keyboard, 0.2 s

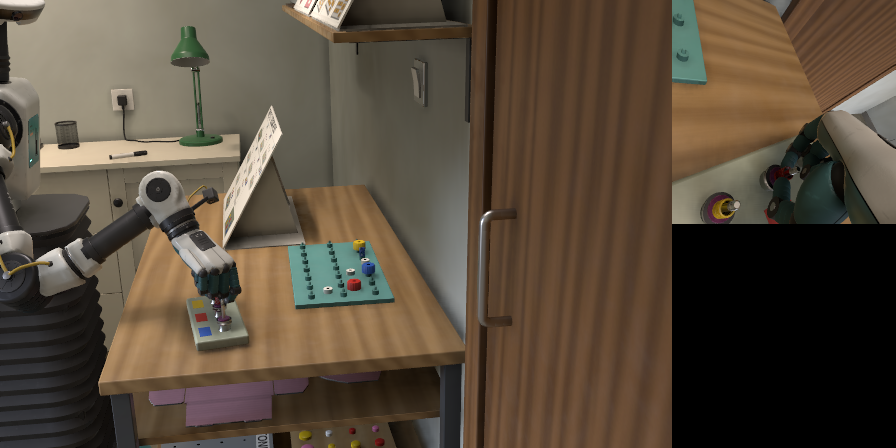R -229 550 1273, 0 100 0, 81 0 -59, 2, tips 18 34 106, 18 57 108, 7 44 64, -10 42 57, -22 41 52. Base. Camera 594, -1 30 95, 100 3 0

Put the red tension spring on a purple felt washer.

> r1 z4 thumb 0 -5 0 index -1 5 -1
